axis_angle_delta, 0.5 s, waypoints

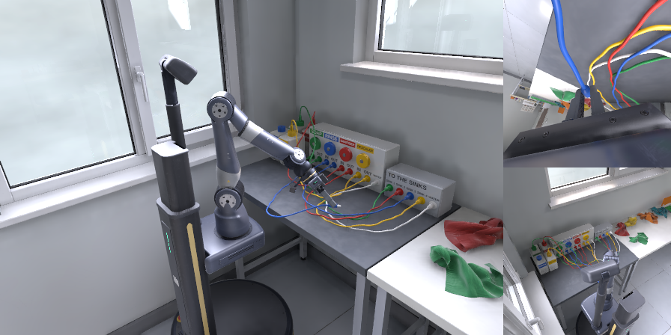R 318 -319 96, 26 -65 -71, 59 69 -42, 14. Base. Camera -585 -1111 812, 51 75 -42, 81 -59 -6

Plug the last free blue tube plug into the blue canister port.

position: 2.3 10.3 2.6; rotation: -0.27 0.47 0.84 31.3; gripper: 0.0
base: 0.0 0.0 0.0
